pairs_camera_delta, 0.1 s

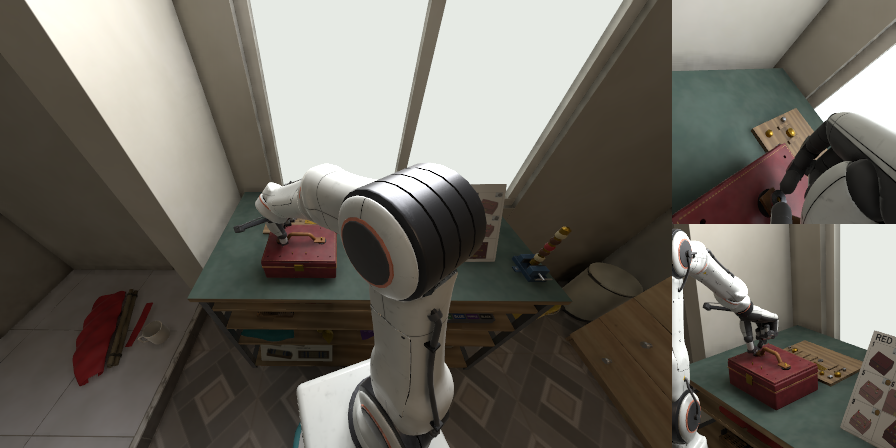R -197 48 823, 8 70 71, -39 -64 66, 3, tips 24 48 155, 26 82 157, 9 63 91, -14 60 81, -31 59 74. Base. Camera 709, 0 -74 -67

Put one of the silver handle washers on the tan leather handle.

position x=-1 y=+3 z=+4 rotation rx=+0.1 ry=+0.0 rz=+0.0 grip=-3 thumb thumb_x=+1 thumb_y=+5 thumb_z=-2 index index_x=+1 index_y=-5 index_z=-2 middle middle_x=+0 middle_y=+0 middle_z=+0 ring ring_x=+0 ring_y=+0 ring_z=+0 little little_x=+1 little_y=+0 little_z=+0
